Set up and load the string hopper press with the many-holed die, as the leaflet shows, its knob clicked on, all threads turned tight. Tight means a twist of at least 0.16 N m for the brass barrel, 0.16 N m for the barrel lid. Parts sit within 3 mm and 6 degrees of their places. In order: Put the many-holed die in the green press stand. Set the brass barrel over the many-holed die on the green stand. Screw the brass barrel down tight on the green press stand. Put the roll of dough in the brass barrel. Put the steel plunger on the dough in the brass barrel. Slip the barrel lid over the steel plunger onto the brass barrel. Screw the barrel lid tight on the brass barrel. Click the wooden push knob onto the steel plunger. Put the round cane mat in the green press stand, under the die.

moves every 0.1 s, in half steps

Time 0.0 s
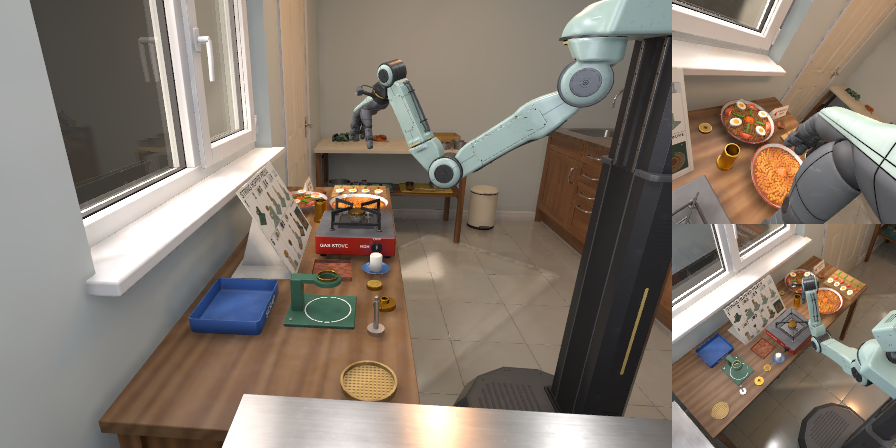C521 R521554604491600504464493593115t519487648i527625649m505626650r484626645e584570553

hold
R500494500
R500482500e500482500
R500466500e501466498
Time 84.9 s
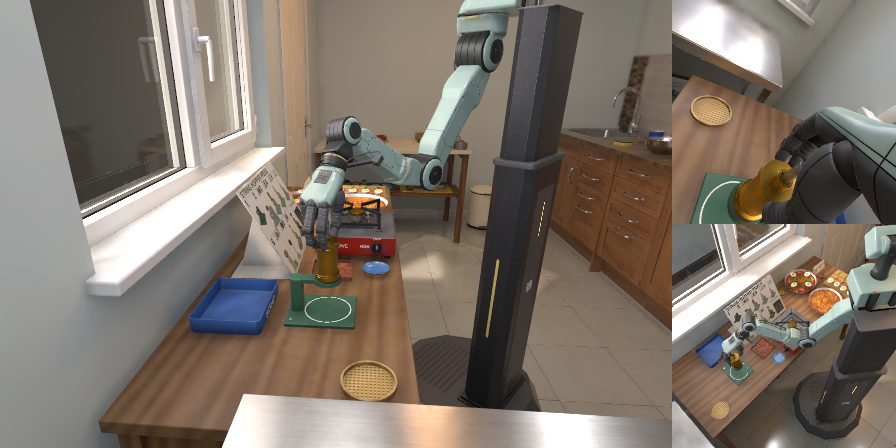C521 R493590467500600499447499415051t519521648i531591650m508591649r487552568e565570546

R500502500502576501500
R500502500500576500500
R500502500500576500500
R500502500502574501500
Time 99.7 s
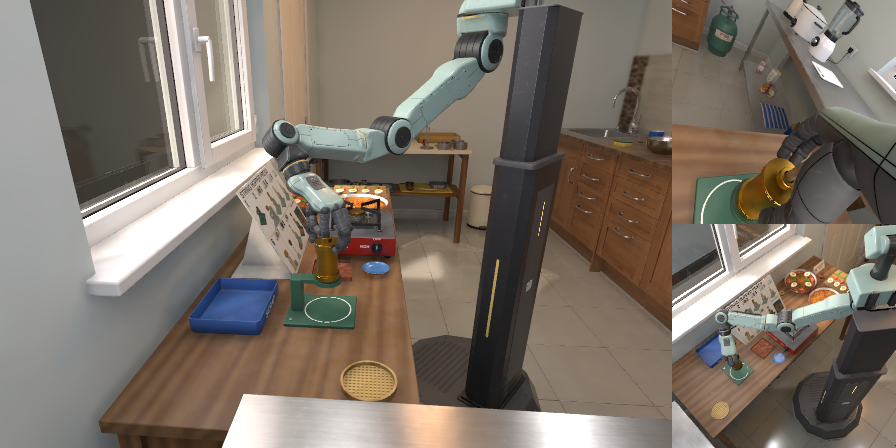C521 R493592468501600499577499436061t520516649i530596650m508595650r486548579e536538533

R500498500500472500500t500504500i500495500m500495500
Rt500503500i501500500m500501500
Rt500505499i500497499m500497499
Rt500514498i499492499m500492498r500500497
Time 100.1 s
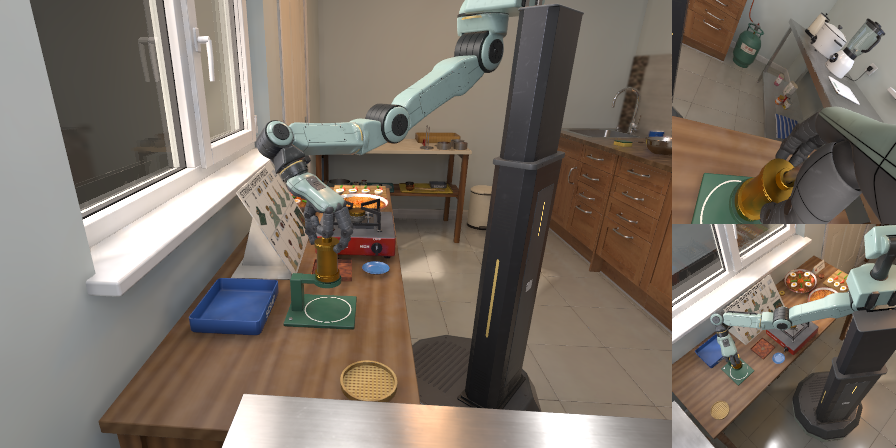C521 R493592467501600499584499446054t520520649i531593650m508593650r486548579e534532530

Rt501521496i499488498m500487497r500500496
R500498500500514500500t501521496
R500498500500532500500t501522496i499487498m500486497r500500497
R502498501500542500500r500500497
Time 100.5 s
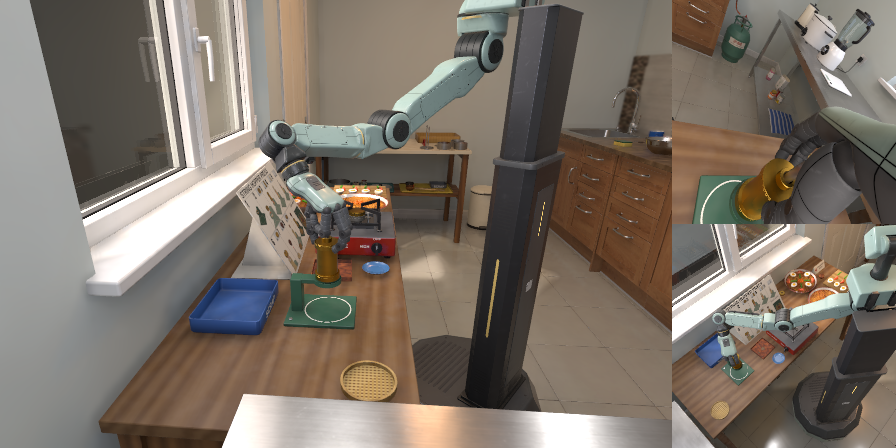C521 R493592467501600499577499437051t520522649i531591650m508591650r486548575e536538532

R502498501500550500500r500500497
R499498502500556500500t502523495r500501497
R499498502499558502500r500501497
R499500502499564502500
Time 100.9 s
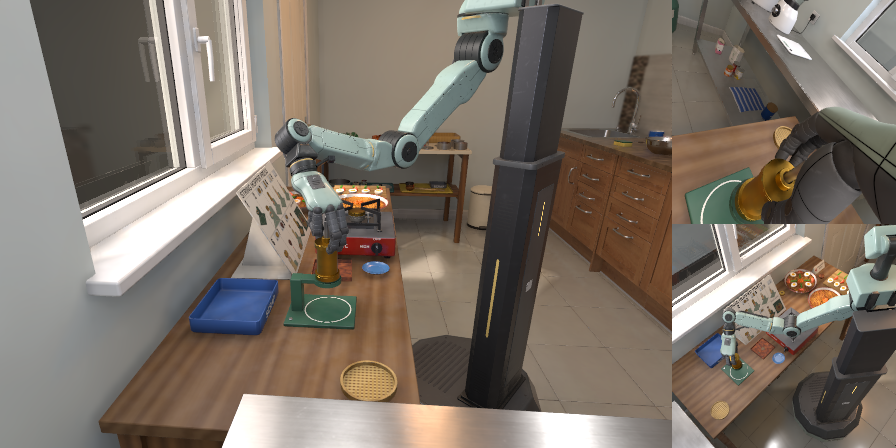C521 R493592467500600499545499411050t520522649i531590650m508591650r486549571e544553540

R500500500500572500500r500501497
R500498500500578500500
R500498500500578500500
R500498500500576500500r500502499
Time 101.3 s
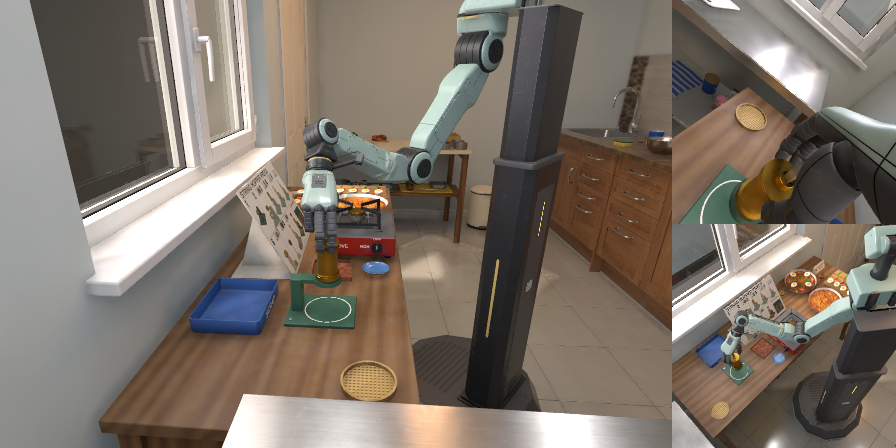C521 R493592467500600499489499401050t520521649i531590650m508591650r486550568e557566546

R500498500502574501500
R500498500502572501500
R500498500500572500500
R499498502500572500500
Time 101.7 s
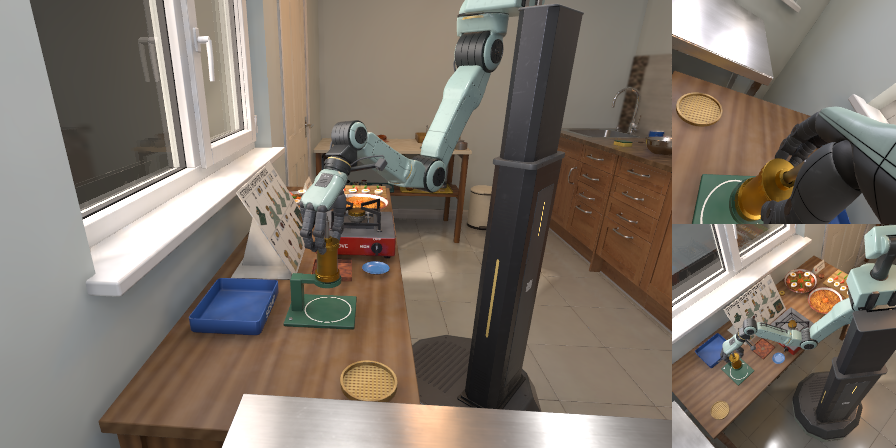C521 R493592467500600499437499422050t520521649i531590650m508591650r486552568e567571546

R499498502502572501500
R500498500502572501500
R500498500502574501500
R499498502502574501500
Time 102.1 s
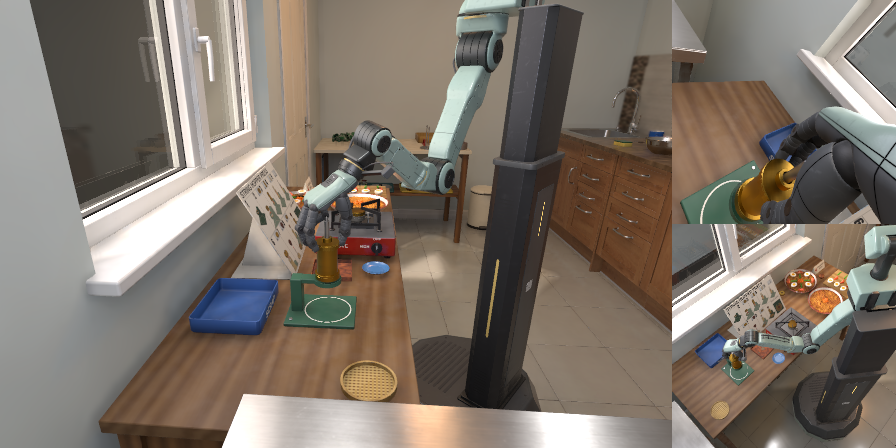C521 R493592467499600499405499468050t520521649i531590650m508590650r486552568e572571541

R499498502500576500500
R499498502500572500500
R499498502503564500500t501522496i498489498m500489497
R499498502503544500500t501511499i499495500m500495499
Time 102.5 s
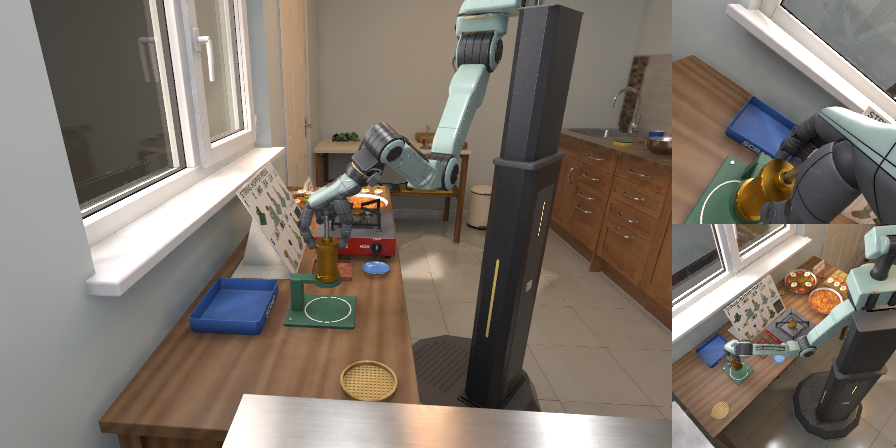C521 R493592467499600500402499522050t520521649i531590650m508590650r486552568e571565531

R499498502500518500500t500501500i500501500m500501500
R500498503t501500500
Rt501500500i500501500m500501500
R500500500500484500500i500501500m500501500
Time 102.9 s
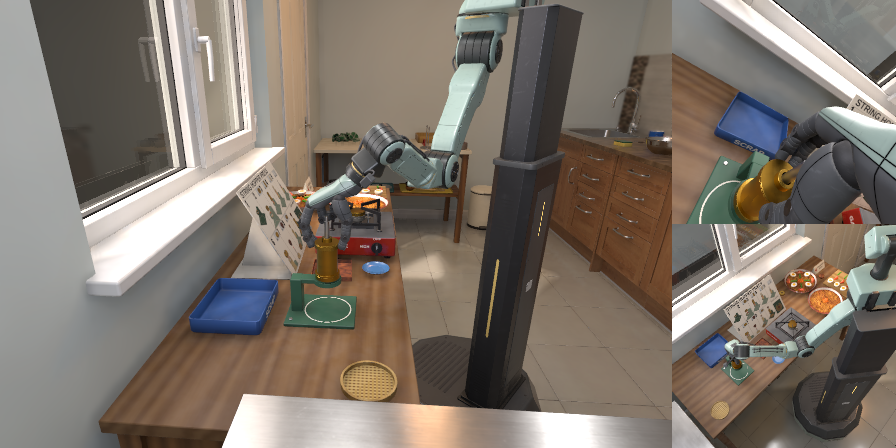C521 R493592467499600500405499530054t521518649i531591650m508591650r486552568e571564529

R500502500500460500500t499500500i500502500m500502500
R502500501500440500500t499496500i500505500m500506500r500499501
R500500503500428500500t498493500i500507500m500508500r500498505
R500500503500424500500m500506500r500497508
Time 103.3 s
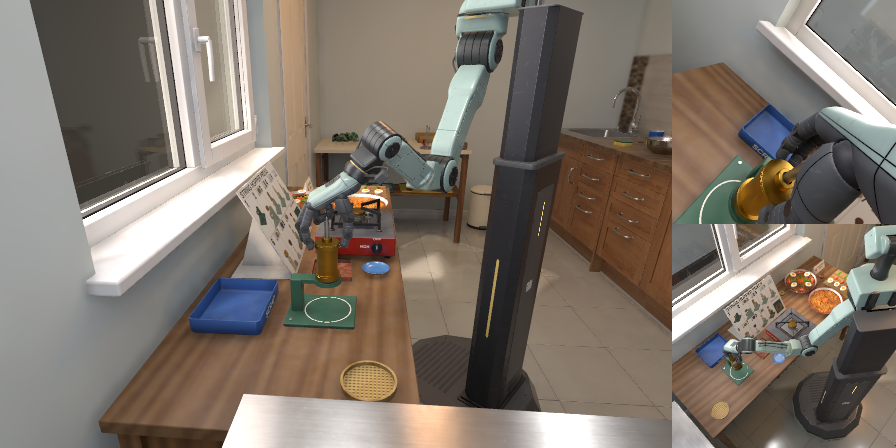C521 R493592467499600501401499489063t520515649i531596650m508597650r486551569e572569537

R500500500498424499500t499498500i499503500r500497508
R501500498498426499500r500499506
R500500500498426499500m500500499r500500504
R502500501497426500500
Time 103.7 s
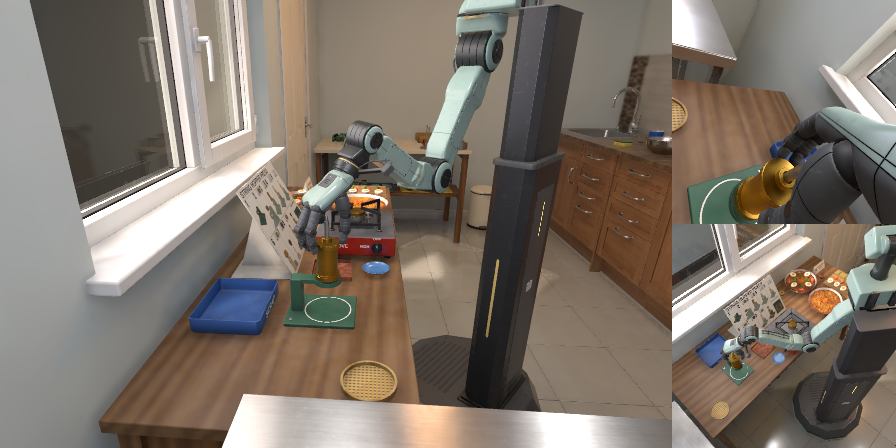C521 R493593467499600501423500437068t520512649i531599650m508600650r486548578e569572545

R500498500497428500500
R500498500498428499500r500500501
R500500500498426499500
R500500500498424499500
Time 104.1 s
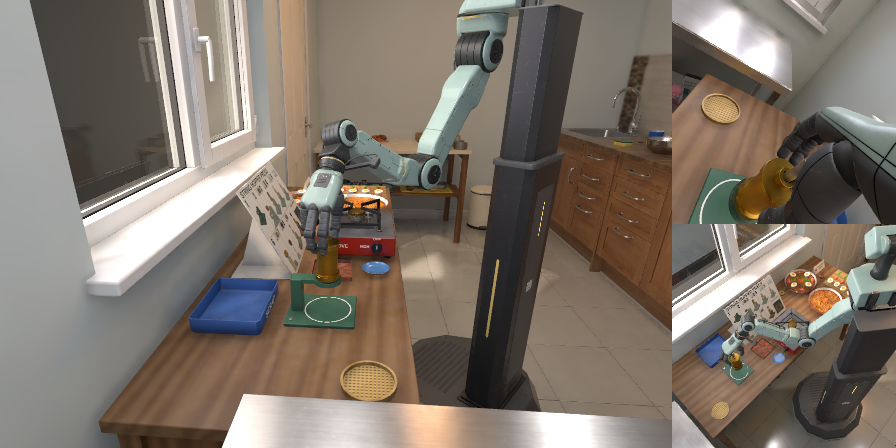C521 R493593467499600499468499405068t520512649i530599650m508600649r486549580e561569547

R500500500498424499500
R499498502501422498500
R499498502501420498500
R500498500498426499500
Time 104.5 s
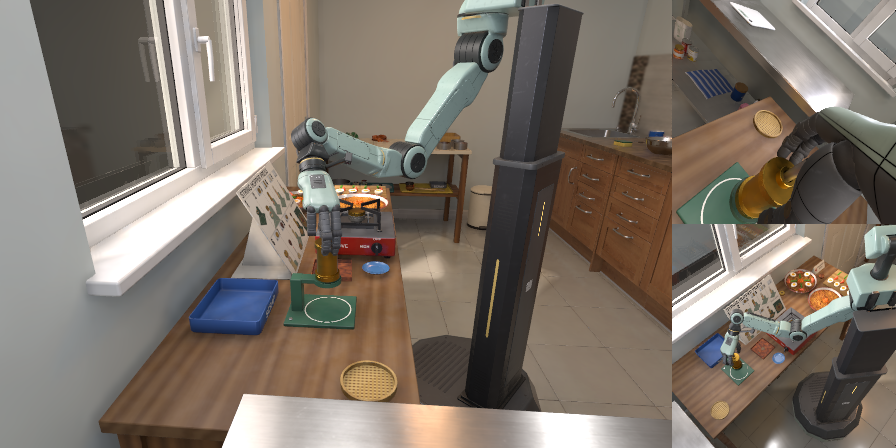C521 R493593468499600500528500404068t520512649i530599650m508600649r486549580e549558542

R501498498498434499500
R500498500501438498500
R500498500501444498500t500502500i500498500m500498501
R500498500500452500500t500505500i500494500m500494501
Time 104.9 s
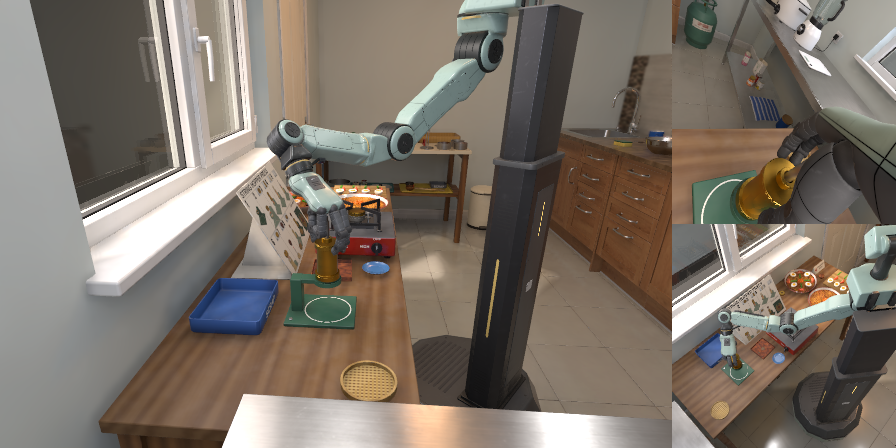C521 R493593468501600499569499428067t520513649i530599650m508599650r486549580e538543535

R500498500500458500500t500508500i500491500m500491500
R500498500500466500500t500510500i500495500m500495500
Rt500504500i500495500m500499500
Rt500501499i500498499m500498499
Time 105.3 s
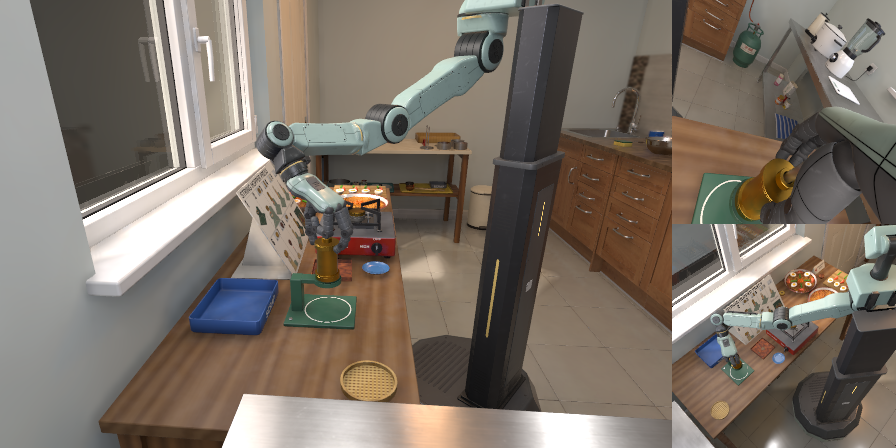C521 R493592467501600499585499447054t520520649i531592650m508594650r486549580e534532530

R500498500500500500500t500509498i500494499m500493498r500500498
Rt501518496i499490498m500489497r500500496
R499498502t501522496i499488498m500488497
Rr500500496
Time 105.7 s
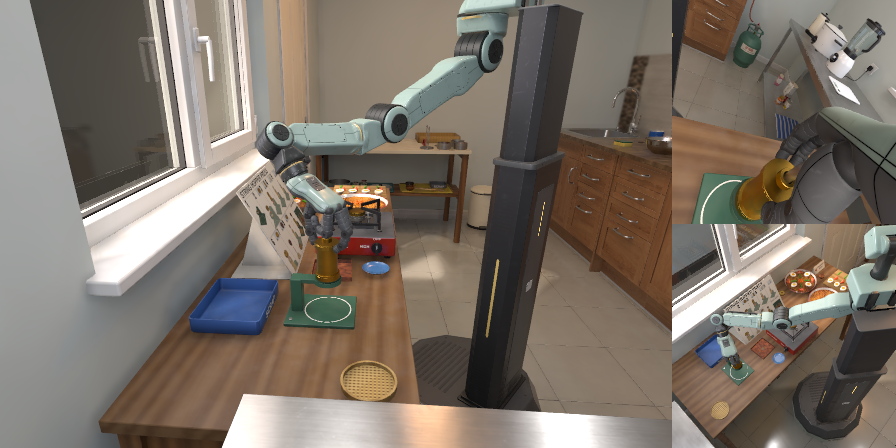C521 R493593467501600499585499447051t520521648i531591650m508592650r486549576e534532530

Rt501522496i499487498m500487497r500500497
R499496502r500500497
Rr500501497
hold
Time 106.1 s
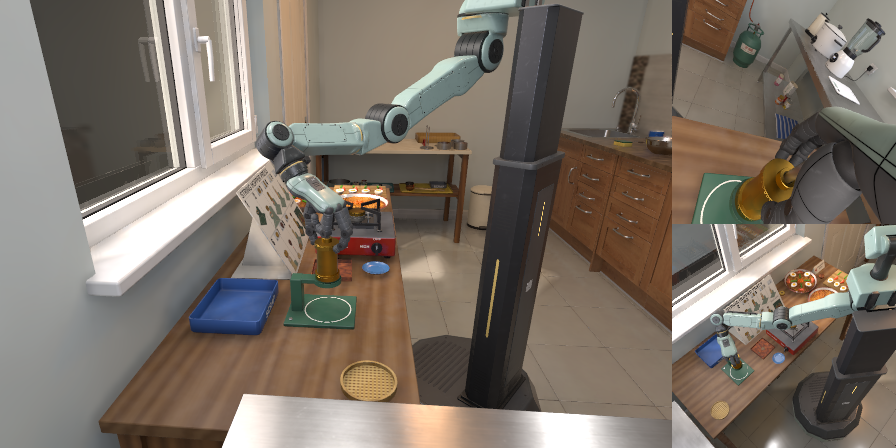C521 R493593467501600499585499447051t520521648i531591650m508592650r486549573e534532530

Rr500501497
hold
R499496502500502500500t501525495i498486498m500486497r500501497
R500496503500518500500t501527494i498485497m500485496
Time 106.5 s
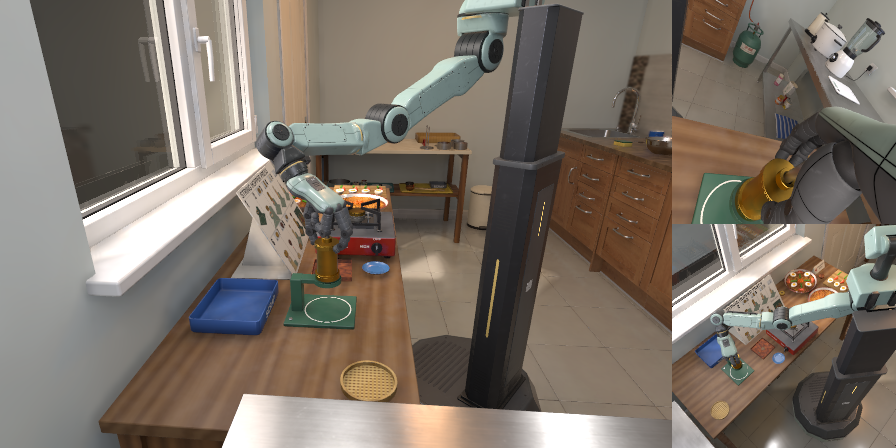C521 R493593467501600499584499446051t520521648i531591650m508592650r486550569e534532530

R500496503500534500500r500501498
R499496502500544500500t502527494r500501499
R499496502499554502500
R499496502499560502500
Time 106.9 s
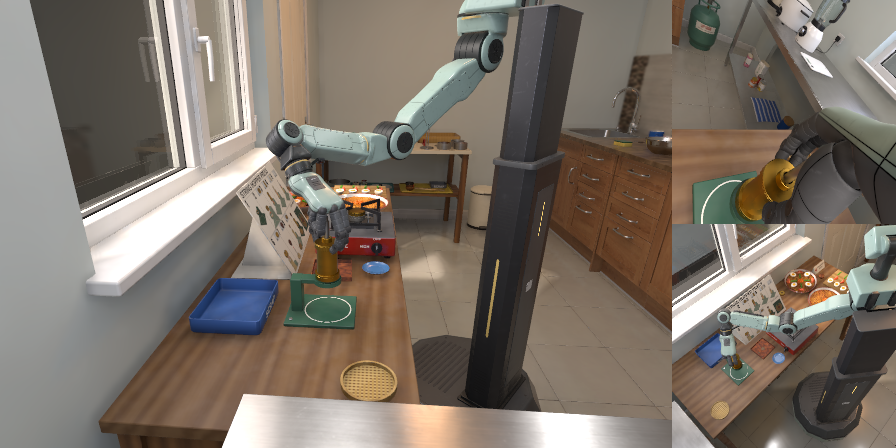C521 R493593467501600499562499422051t519521648i531590650m508592650r486551567e540546537

R498496503500562500500
R498496503500568500500
R499496502500576500500
R499496502499580502500
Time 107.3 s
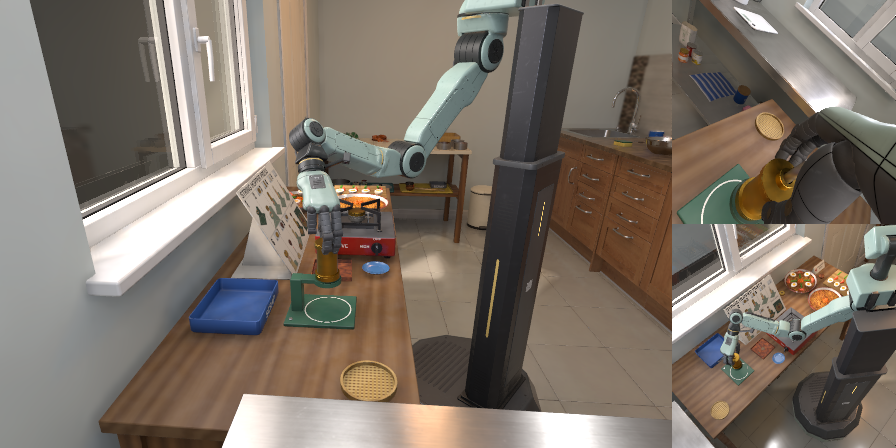C521 R493593467501600499515499401051t519521648i531590650m509592650r486552567e551561544

R499496502499580502500
R499496502500578500500
R499496502502578501500
R498496503500574503500
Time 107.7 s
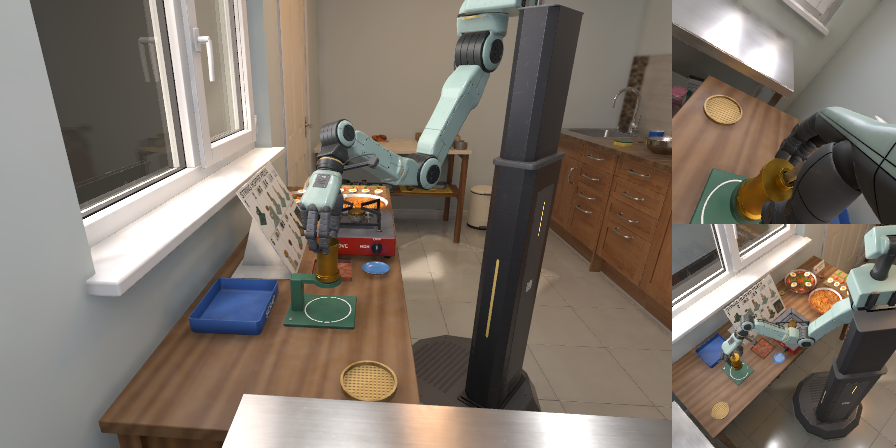C521 R493593467500600499456500410051t520521648i531590650m509591650r486552567e563570547

R500496503500572503500
R499496502500572500500
R499496502500574500500
R499496502502576501500
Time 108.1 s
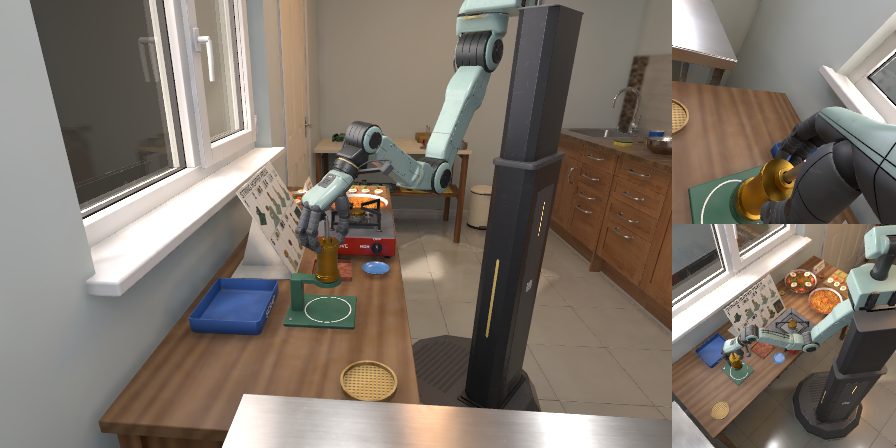C521 R493593467500600499415499448051t521521649i531590650m509591650r486552567e571572544

R499496502502576501500
R499496502502576501500
R498496503502574501500
R498496503502568501500t502527495i498487498m499487497
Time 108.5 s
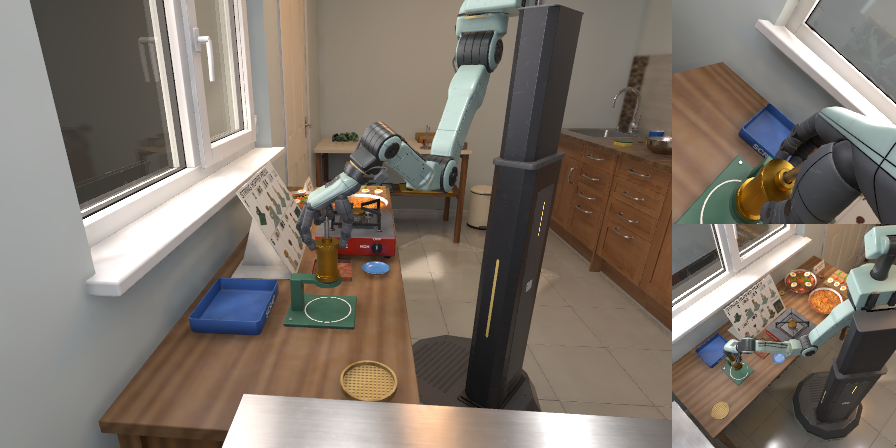C521 R493593467499600500400499504051t521521649i531590650m509591650r486552567e572568535

R499494504502556501500t501519497i499491499m499491498
R499494504500532500500t500506500i500498500m500498500
Rt499500500i500501500m501501500
R500498503
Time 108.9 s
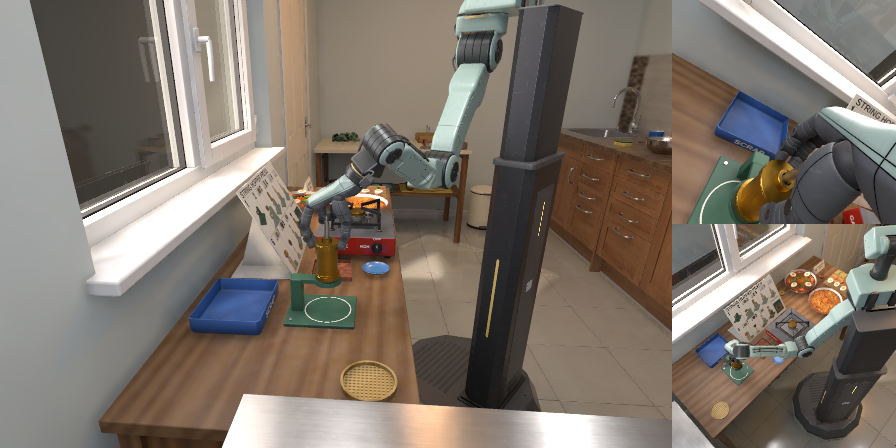C521 R493592467499600500405499530054t521518649i531590650m508591650r486552567e571564529

R500500503500492500500t500501500i500501500m500502500
R502500501500472500500t500501500i500501500
R500502500501450498500t500498500i500504500m500504500
R499500502500434500500t499494499i500508500m500507500r500498504
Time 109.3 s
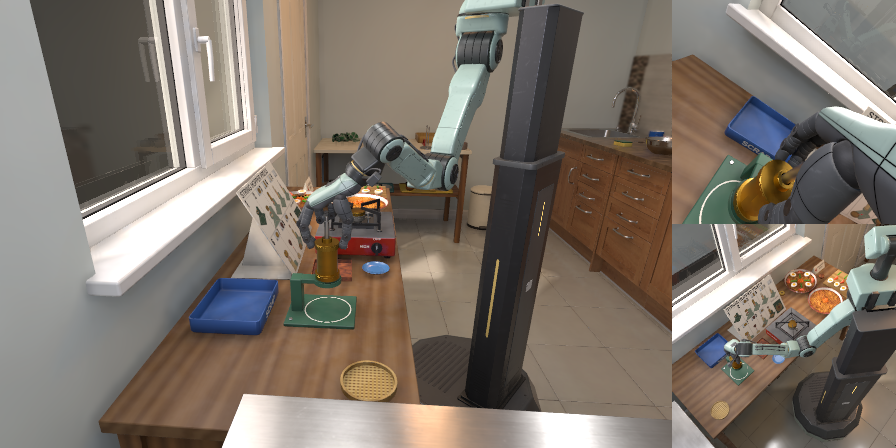C521 R493592467499600500401499510057t521517649i531593650m509593650r486552567e572567533

R500500503500424500500t498494499r500497507
R502500501500422500500t499497500r500497508
R502502501498424499500t499500500i499501500r500499507
R500502500498426499500r500500505
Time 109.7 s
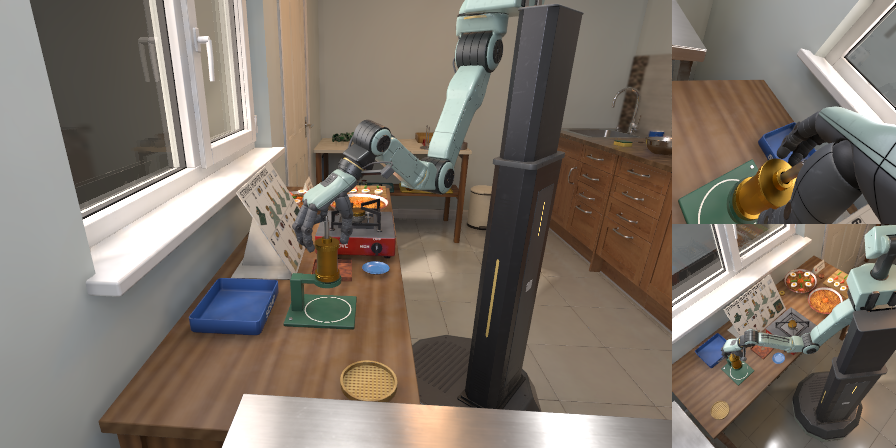C521 R493592468499600501411500454068t520512649i531599650m509599650r486548576e571572542

R500500500497426500500
R502498501497426500500r500500502
R502500501498428499500
R500500500498428499500
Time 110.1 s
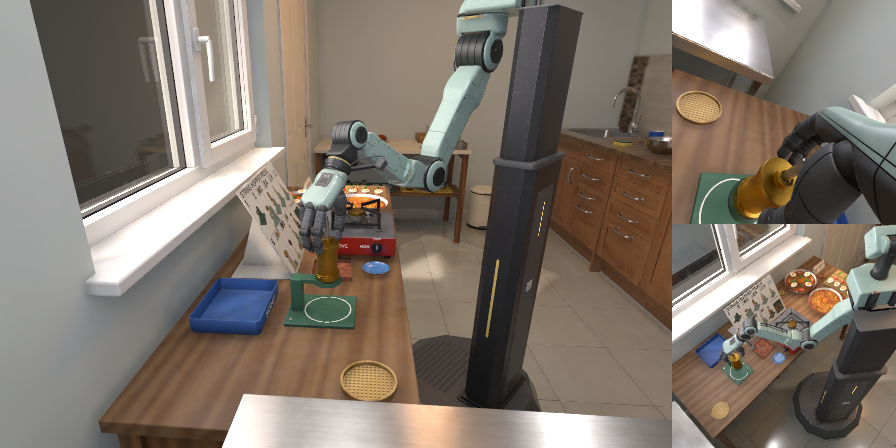C521 R493592468499600500449499414068t520513649i530599650m509599650r486548579e565571547

R498500499498426499500
R499500502498424499500
R499500502500422497500
R500498500500420497500
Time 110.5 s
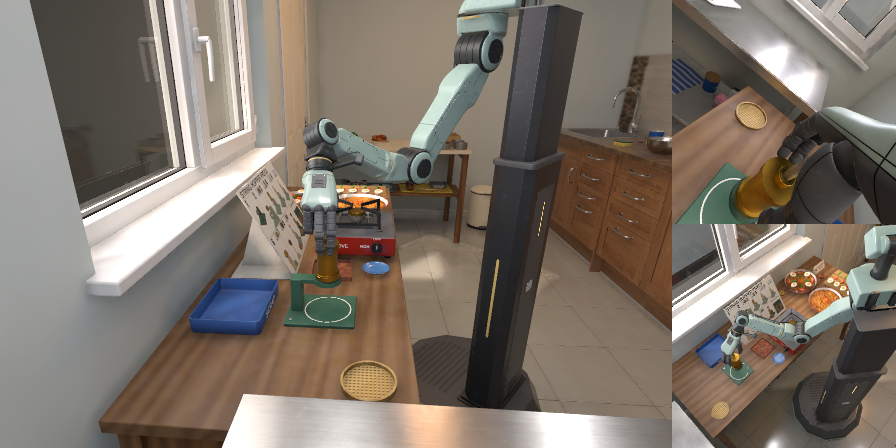C521 R493593468499600500504500400068t520513649i530599650m509599650r486548580e554563545

R500498500498422499500
R501498498498430499500
R500498500500436500500
R502498501500440500500t500501500m500499500
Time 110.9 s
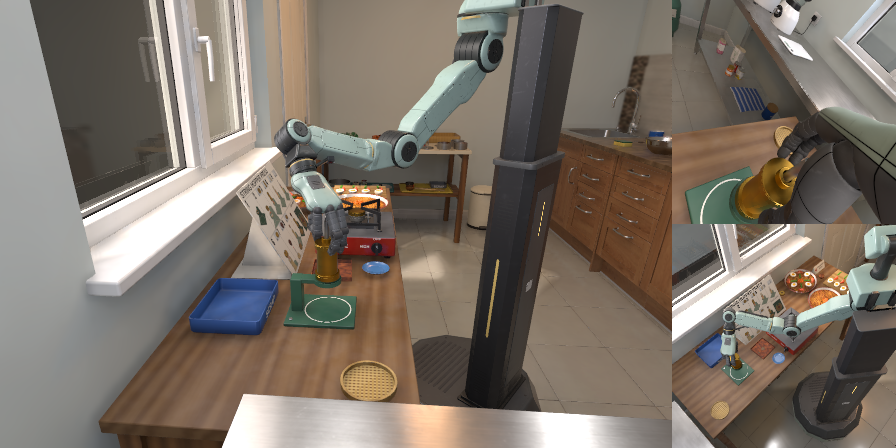C521 R493593468500600499557499418068t520513649i530599650m509599650r486548580e542549538

R502498501501448498500t500505500i500496500m500495500
R500498500501454498500t500508500i500492500m500492500
R501498498500460500500t500510500i500490500m500494500
R501498498500476500500t500504500i500495500m500500499
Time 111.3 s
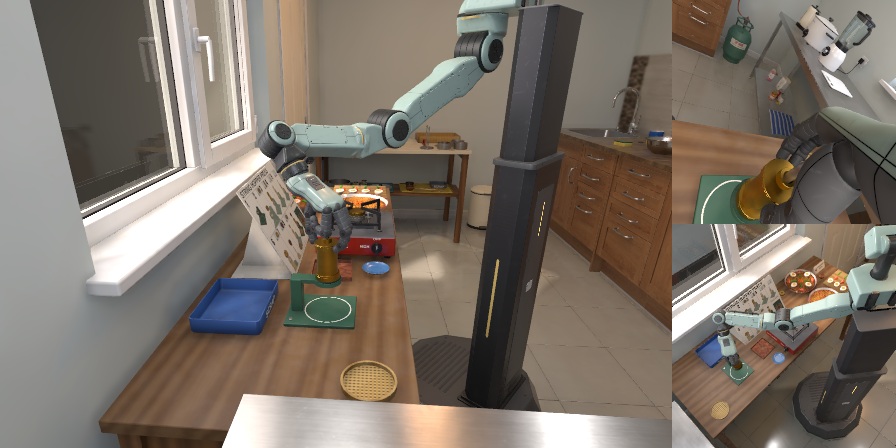C521 R493592468501600499583499444055t520519649i530593650m508594650r486548580e534534531

Rt500499500i500499500m500499499
Rt500508499i500496499m500494499r500500499
R499500502t501520497i499490498m499489498r500500496
R499500502t502528494i499486497m499486496
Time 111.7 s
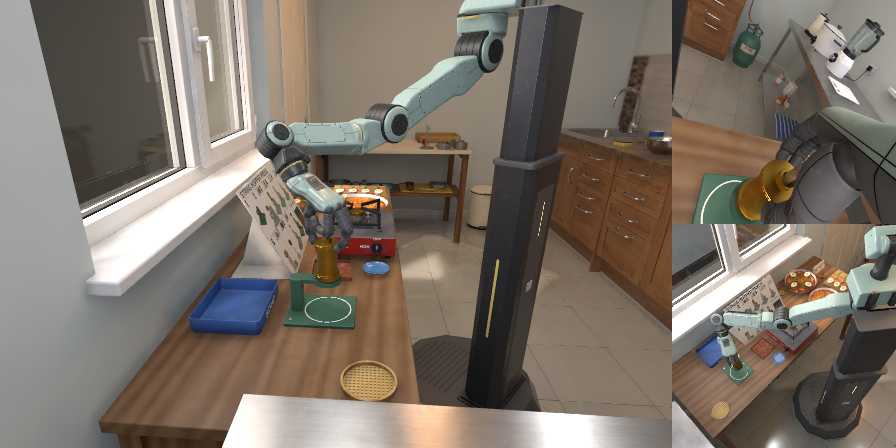C521 R493592468501600499584499446052t520521649i531592650m508592650r486548578e534532530

Rr500500496
R499500502500516500500t502527494i499485498m500485497r500500497
R499498502500536500500m500485497r500500497
R499498502499546502500r500501497
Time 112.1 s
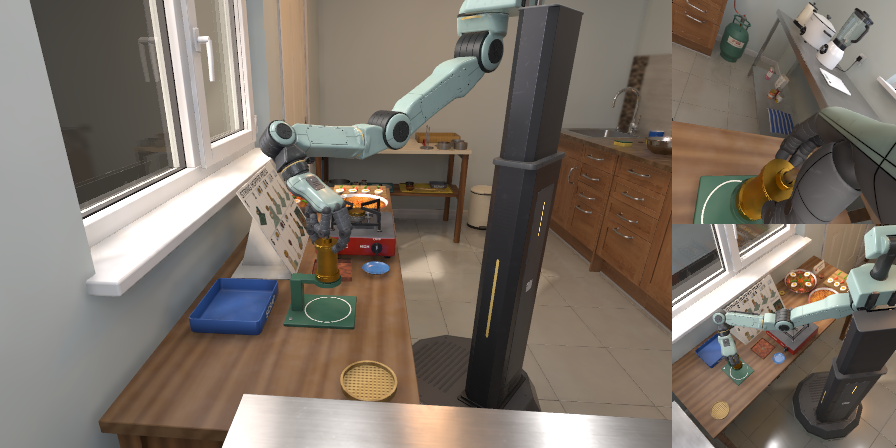C521 R493592468501600499577499436051t520522648i531591650m508592650r486548574e536538533

R500500500499554502500m499484496r500501497
R499500502500558500500
R499500502500560500500r500501497
R499500502500568500500
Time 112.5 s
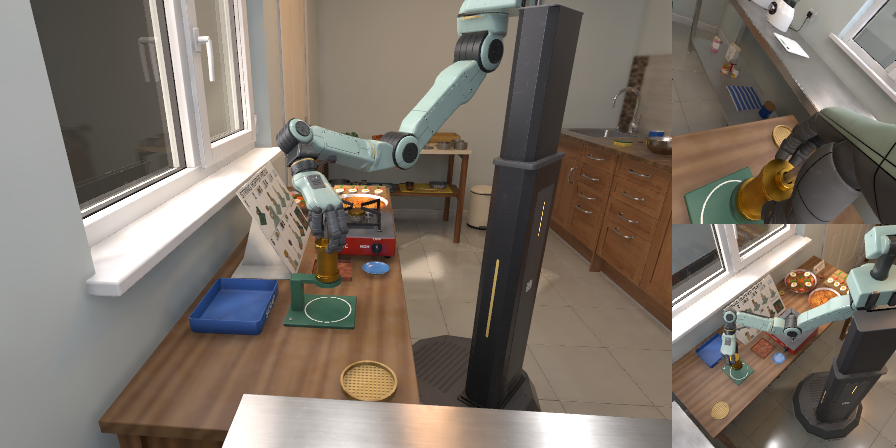C521 R493592468500600499543499410051t520522649i531591650m508592650r486550570e545554540

R499500502500578500500
R499500502500580500500t501527494i498485497m500485496r500501498
R499500502502578501500
R499500502502576501500
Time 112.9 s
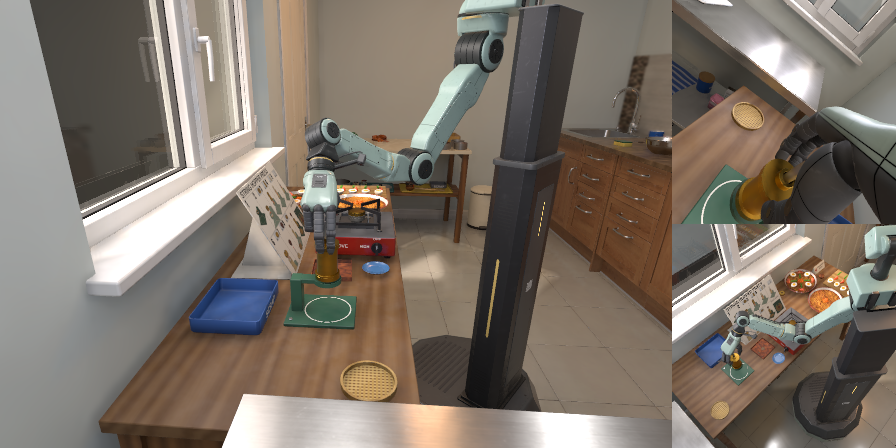C521 R493592467500600499485499401051t520522649i531591650m509592650r486551567e558566546

R499500502500576503500
R499500502500576503500
R498500503500574500500
R498500503500574500500
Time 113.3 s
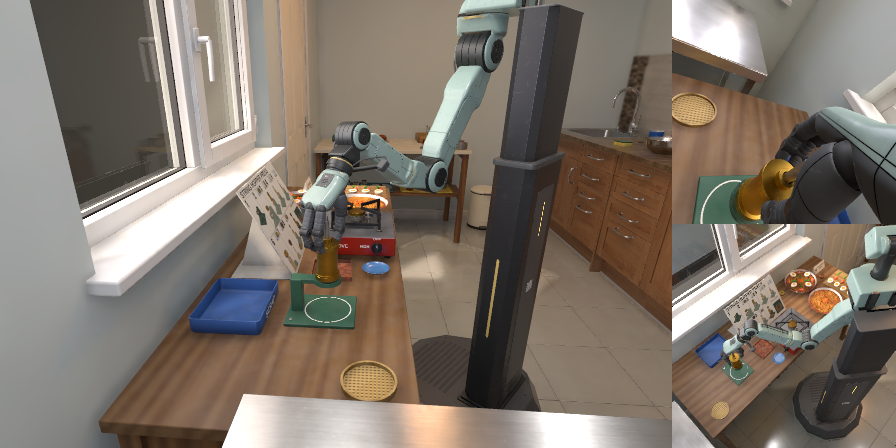C521 R493592467500600499433499426051t521522649i531591650m509592650r486551567e568572546

R498500503502574501500
R498498503502574501500
R498498503503576500500
R498500503503576500500
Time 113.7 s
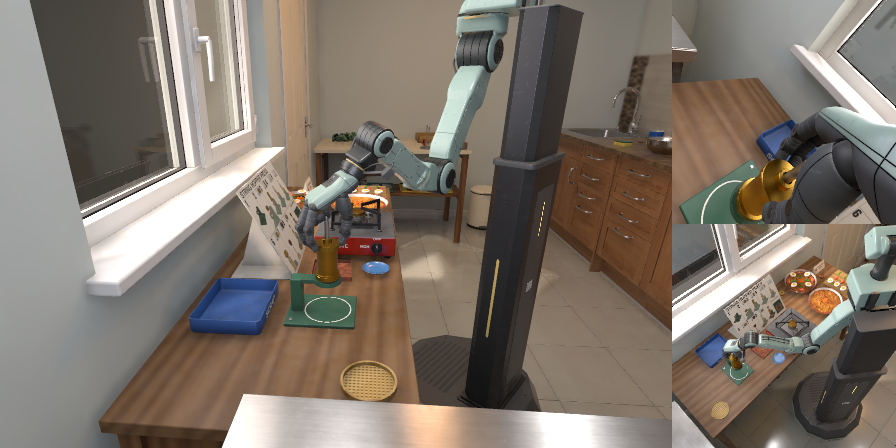C521 R493592467499600499403499474051t518521649i532590650m509592650r486551567e572571540

R496498505502570501500
R498498503502560501500t508525495i497489498m499487496r500501500
R498498503503544500500t512524496m499489497
R500498500501530498500t514522497i497490499m499491498
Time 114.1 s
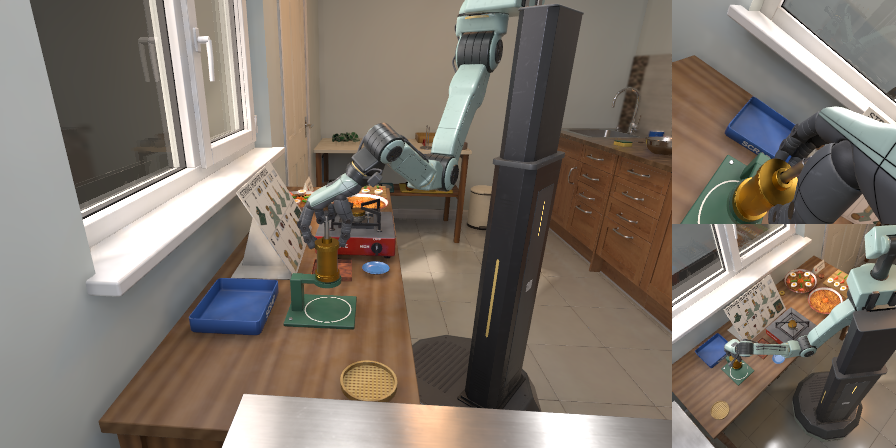C521 R493593468499600500402499517048t511522648i532590650m509588649r486552567e572566532

R498498496501522498500t515520497m499494499
R498498496501516498500t516518498i498491499m499495499
R499498494500510500500t517517498i498492498m500497499
Rt516515498m500498499
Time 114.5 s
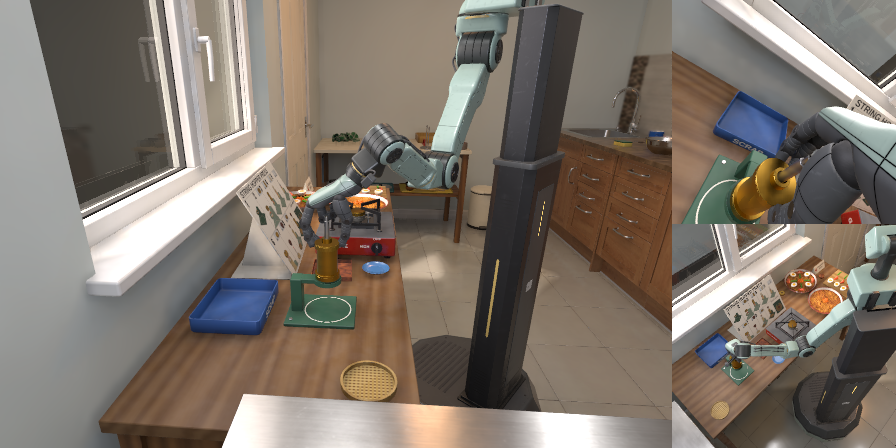C521 R493592469498600500404498529048t512521648i531590650m508587649r486552567e571565530

Rt515514499i498493499m500499500
Rt515515498m500498499
Rt513514498i499493499m500497499
Rt505505500i500497500m500499500
Rt499500500i500500499m500499500
Rt500499500i500501500m500501500
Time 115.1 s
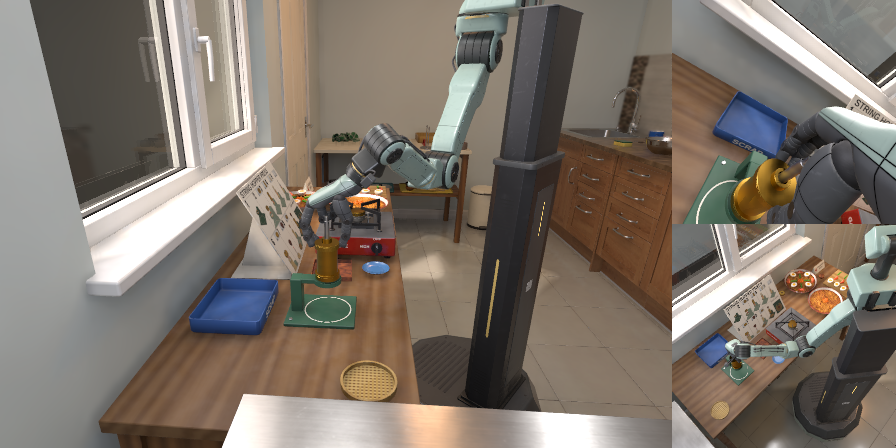C521 R493592468498600500404498529051t511519648i530591650m508588649r486552567e571564530

R499498494
R501482496501494498500t502500500i500501500m500502500
R501462498501486498500t502499500i500503500m500503500
R501440498498480499500t503495500i500506500m500507500r500499503
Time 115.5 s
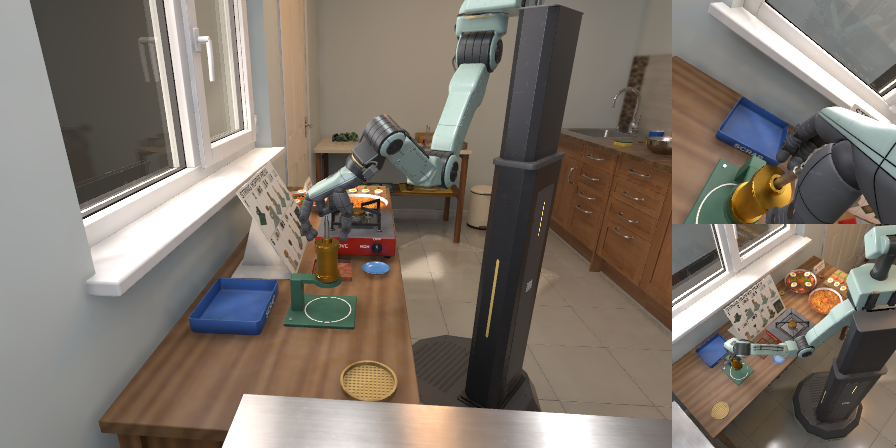C521 R493586468499600500403499523056t513518648i530593650m508591649r486552567e570564529

R500426500498476499500t505493500i500508500m500509500r500499506
R500426500501482498500t505495500i500505500r500499506
R503436500r500499507
R500462500t502500501r500499506
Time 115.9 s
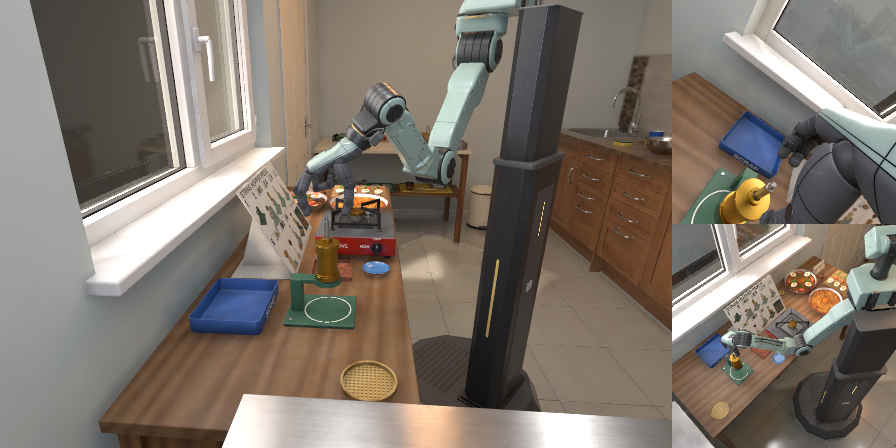C521 R493571468499600500401499512068t518512648i530599650m508599649r486550575e568561527

R500488500m500501501r500498505
hold
Rt501500500
Rt501500500r500500501
hold
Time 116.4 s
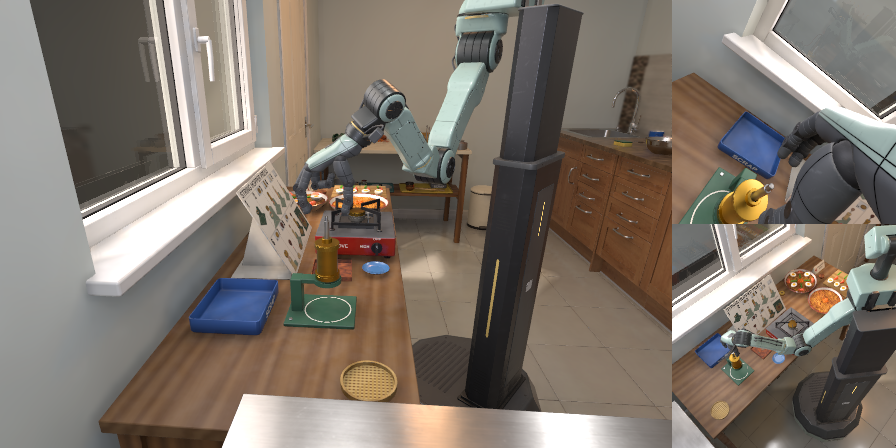C521 R493571468499600500401499513069t519512649i530599650m508600650r486549579e567560526

R501500498
R501502498
hold
R500500500
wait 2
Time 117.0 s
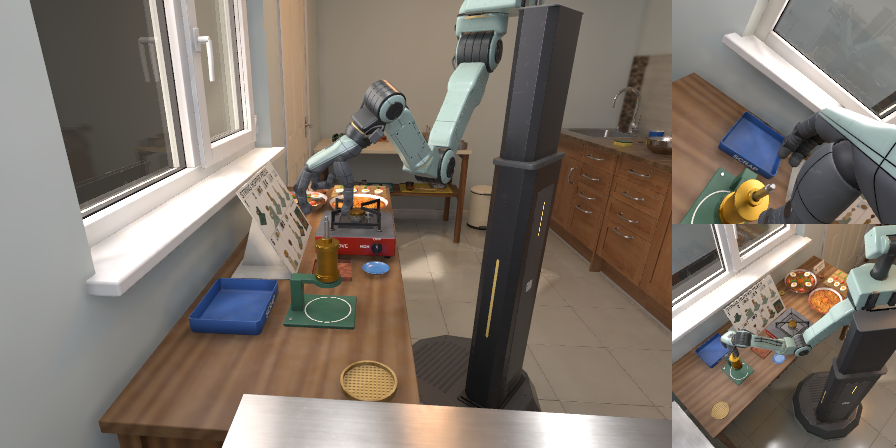C521 R493571467499600500401499513069t519512649i530599650m508600650r486549580e567560526

R500492523498502503500t500503500i501497500m500496500
R497484549495506506500t500504500i501495500m500495500
R498488574491508508500t500504500
R497496594490510510500t500501500i500499500m500499500
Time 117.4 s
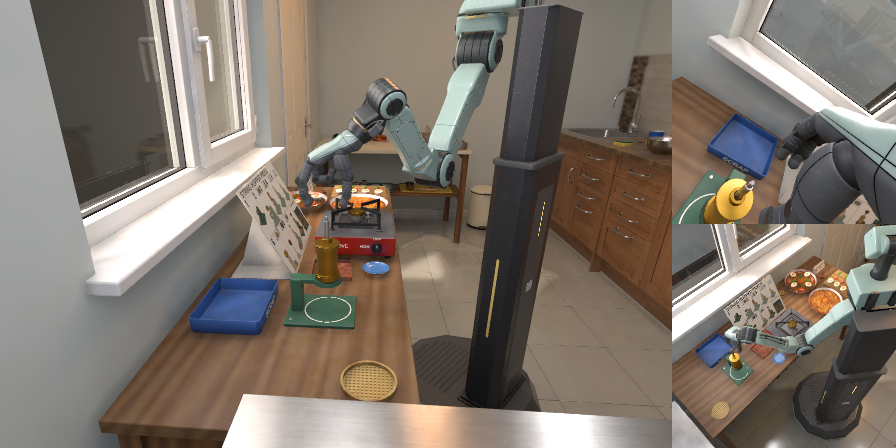C521 R493569477495600496401496516061t519515649i531595650m508596650r486549580e569565532

R497504604491512511500t500507499i499497500m500496499r500500498
R495510608494512511500t500502500i500499500m500499500r500499500
R495512608494512511500t500505500i500497500m500497500r500500499
R496512606493512512500t500498500i500501500m500501500r500500501
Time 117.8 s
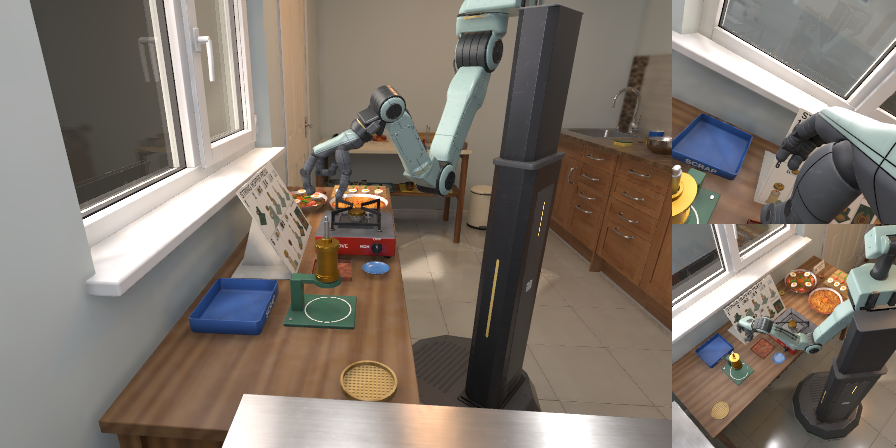C521 R492570500486599491404488526055t520519649i531594650m508594650r486548579e575575548

R497514607496512512500m500501500
R497516607497514513500
R496516606497514513500
R494516605499512512500
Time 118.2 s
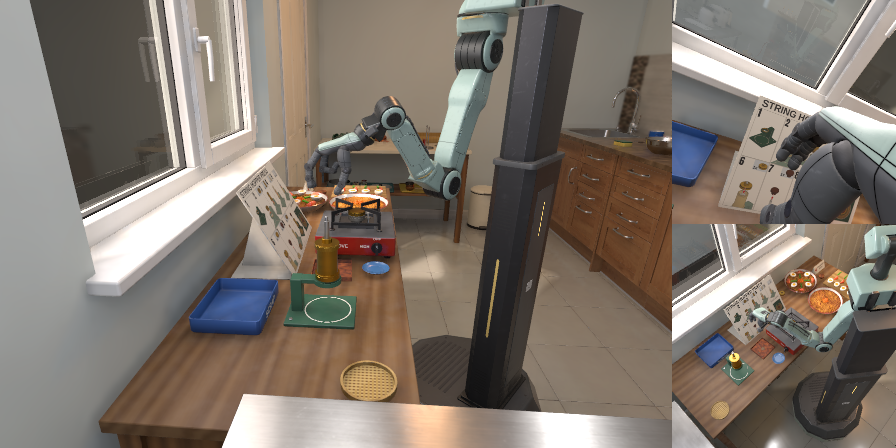C521 R491573524475596489409480535058t519518649i531594650m508594650r486548580e584583563

R494516605500512510500
R497518604500514510500
R497518604501514511500
R495516603504514511500
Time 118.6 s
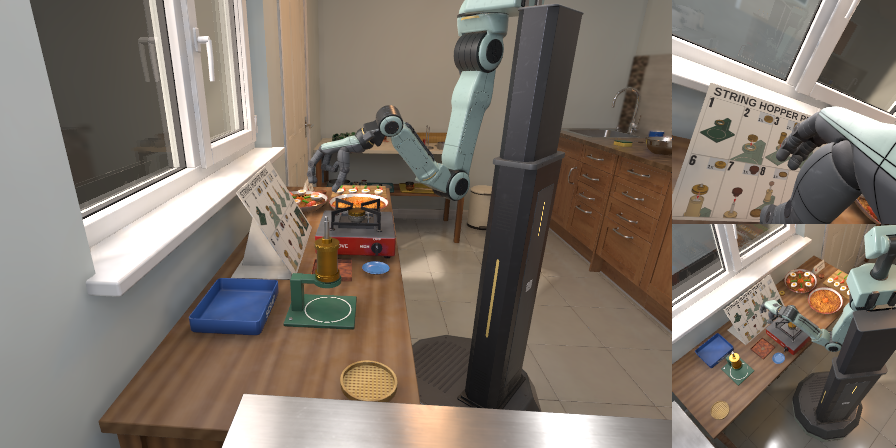C521 R489577548466594491414474544058t519518649i531594650m508594650r486548580e595586575

R495516603505514509500
R495516603504514508500
R494518602505514507500
R493518603506514505500
